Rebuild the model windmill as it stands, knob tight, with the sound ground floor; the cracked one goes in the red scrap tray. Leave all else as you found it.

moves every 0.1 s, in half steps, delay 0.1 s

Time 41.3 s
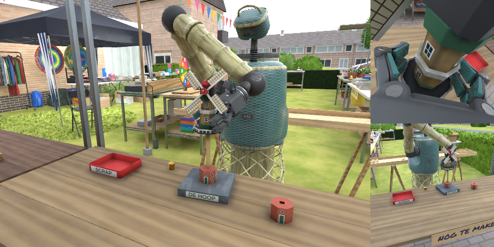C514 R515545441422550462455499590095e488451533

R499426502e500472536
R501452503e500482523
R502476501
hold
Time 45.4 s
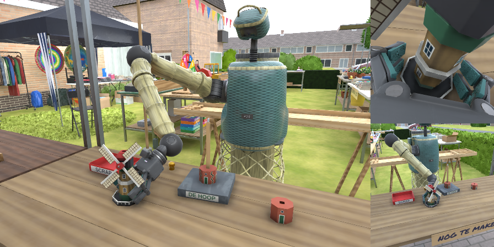C514 R448602426435550443434499575112e445492539

hold
hold
R521496518
R544490537
R563484555
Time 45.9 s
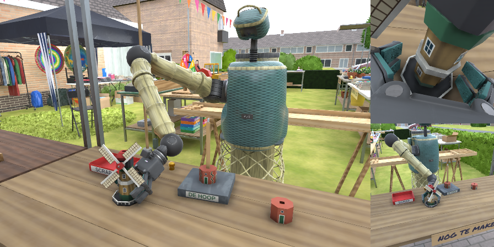C514 R448602427435550443434500575112e445491539

R575478564500500500473
R572452559503496497500
R567424550505492493500e498444551
R571412552505490493500e497440561
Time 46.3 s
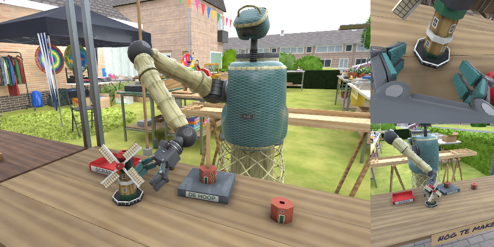C514 R464596440437551442432500574092e446484543

R575418555504486495500e504438559
R584424556503484497500e510440553
R589432558503482497500e512446547
R599444556505478498500e517454536
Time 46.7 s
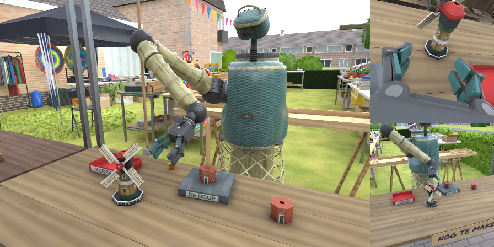C514 R480578452445555437425501567085e446471556

R609460546505476498500
R614492525505472498500
R613524499505468498500
R596558469505470498500
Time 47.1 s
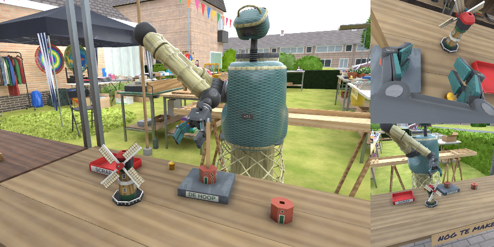C514 R503570462458558430415500552085e451463559

R574578450506474496500
R551574448506480496500
R530554460503488499500
R514528480500494500500
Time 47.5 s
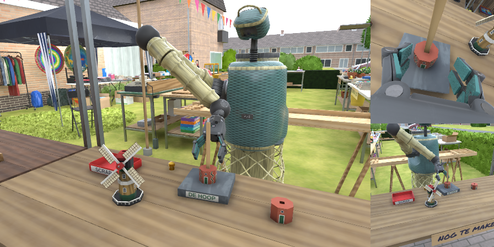C514 R520584454472561426407500536085e456470542

R505510493
R501500498501498498500
hold
hold
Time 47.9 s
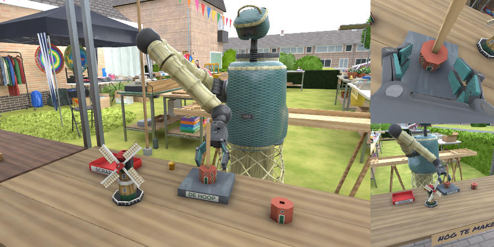C514 R521588451474562426406500533085e457473539

R492508482500498500489
R486518463
R484524456499496502500
R487520459499496502500
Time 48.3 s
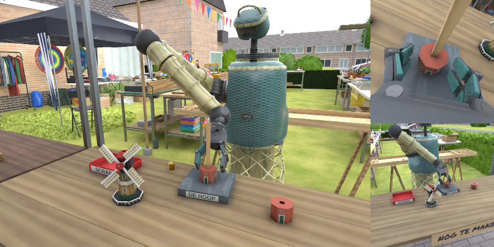C514 R520590447475562425405501532074e456475537

R492510476
hold
hold
R502498501500500500472
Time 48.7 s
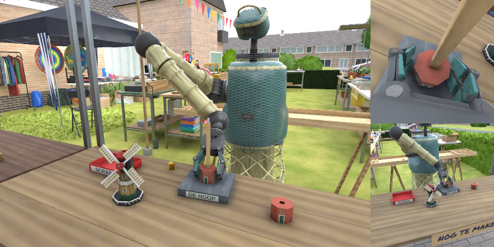C514 R518593441476562425405500530074e456478535

hold
hold
hold
hold
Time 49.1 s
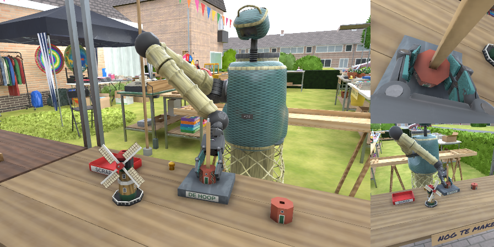C514 R518593441476562425405500530057e456478535

hold
R500472500
R500440500
R501402503
R502380501
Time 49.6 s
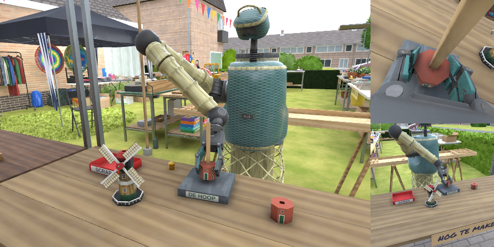C514 R518587441476562425405500530057e457473539

R502370501
R502368501
R502368501
R501370503
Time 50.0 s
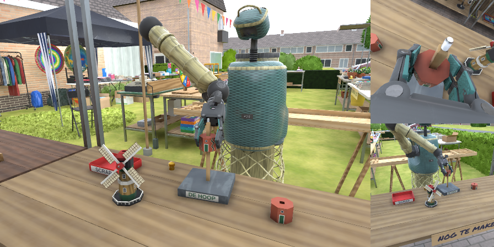C514 R518559441476562425405500530057e460456554

R501376503
R494388504
R456424520500502500500
R413470534500504500500
